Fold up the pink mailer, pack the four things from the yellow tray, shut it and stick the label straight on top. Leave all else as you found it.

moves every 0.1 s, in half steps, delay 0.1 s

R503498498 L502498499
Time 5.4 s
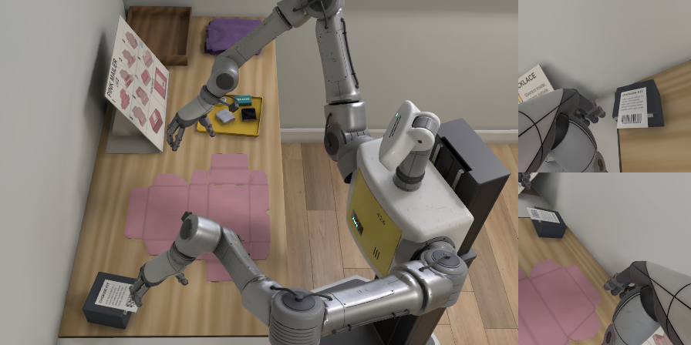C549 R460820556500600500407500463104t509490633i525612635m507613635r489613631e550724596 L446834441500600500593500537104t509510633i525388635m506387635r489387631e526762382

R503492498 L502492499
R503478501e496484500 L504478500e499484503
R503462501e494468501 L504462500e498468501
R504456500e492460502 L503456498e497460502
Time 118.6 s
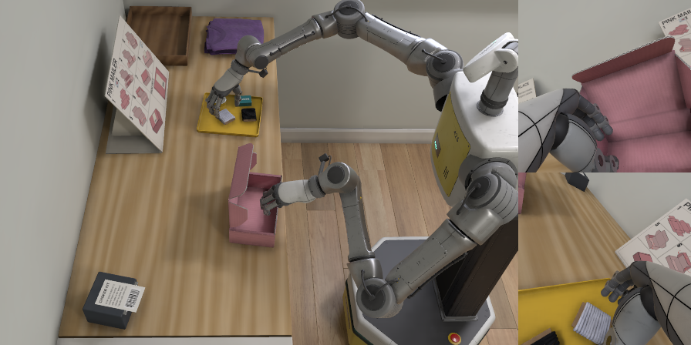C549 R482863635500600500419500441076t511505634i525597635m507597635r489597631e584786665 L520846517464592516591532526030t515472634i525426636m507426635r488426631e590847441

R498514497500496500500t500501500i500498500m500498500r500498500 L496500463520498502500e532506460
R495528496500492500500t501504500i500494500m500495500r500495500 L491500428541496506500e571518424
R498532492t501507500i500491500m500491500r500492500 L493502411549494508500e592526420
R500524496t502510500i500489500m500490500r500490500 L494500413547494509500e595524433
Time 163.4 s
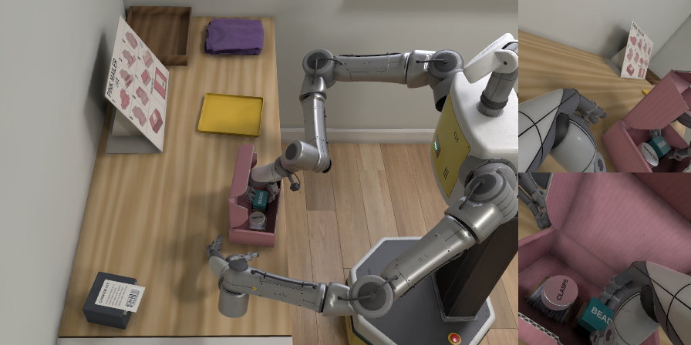C549 R511866538500600500401500512036t514525634i525577635m507576635r489576631e558804621 L494860488547541578588484455103t509508634i525389635m506389635r488389632e578818427

Rr500501500
Rt500499500i500501500m500501500r500502500
Ri500501500m500501500
Rt500497500i500503500m500503500r500503500
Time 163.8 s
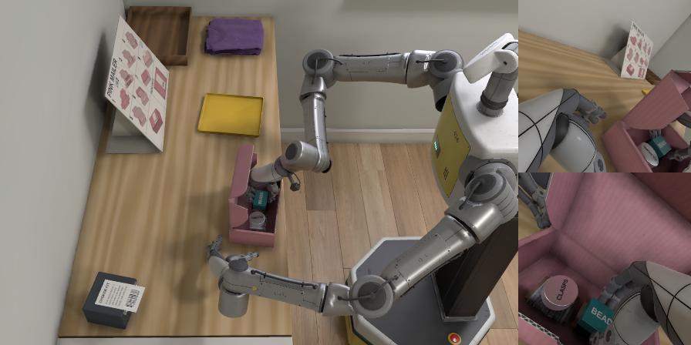C549 R511866538500600500401500512039t514523634i525578635m507578635r489577631e558804621 L494860488547541578588484455103t509508634i525389635m506389635r488389632e578818427

Rt499495500i500505500m500505500r500505500
Rt499497500i500504500m500504500
Ri500501500
R503492501
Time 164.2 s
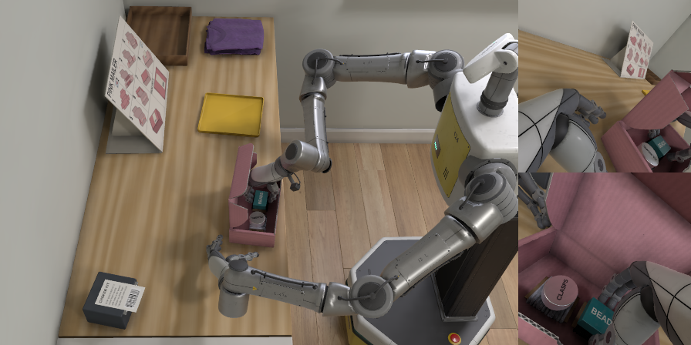C549 R511866538500600500401500512047t513519635i525582635m507582635r489582631e558804621 L494860488547541578588484455103t509508634i525389635m506389635r488389632e578818427

R503464501
R504432500
R518416496e490452499
R533412489e489450493
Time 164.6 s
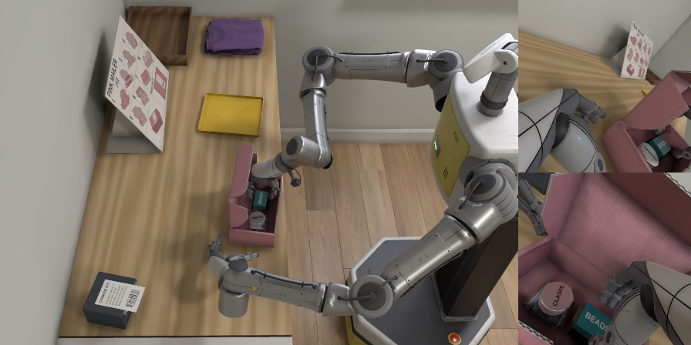C549 R511859537500600500401500512047t513519635i525582635m507582635r489582631e558800622 L494860488547541578588484455103t509508634i525389635m506389635r488389632e578818427

R546414484e490456492
R551418476501500497500e490460483
R537412468500500496500t500501499e487450471
R518408461501500495500
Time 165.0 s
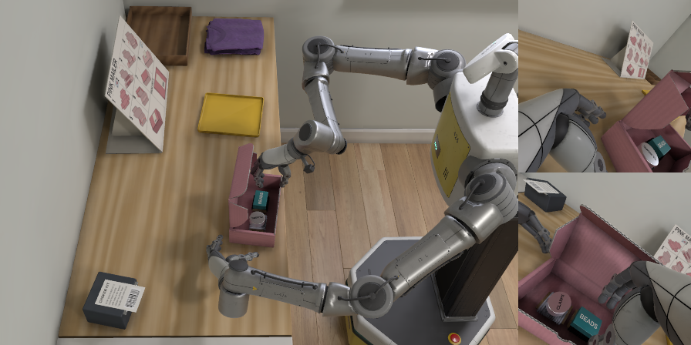C549 R520841534500600500401500512047t513519635i525582635m507582635r489582631e556790620 L494860488547541578588484455103t509508634i525389635m506389635r488389632e578818427

R505406457500500493500
R495406456500500493500
R483410457500500493500
R471418457498500492500
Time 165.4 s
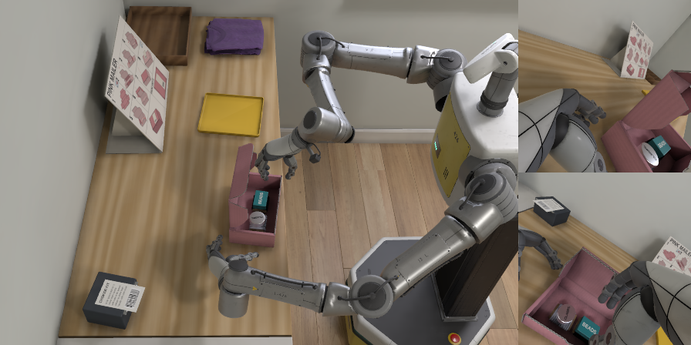C549 R521821525504600500401504512046t514520634i525582635m507582635r489582631e553778611 L494860488547541578588484455103t509508634i525389635m506389635r488389632e577818427

R442446467497500490500
R415476477498500489500e497480453
R401492480498500489500
R399500484497500490500
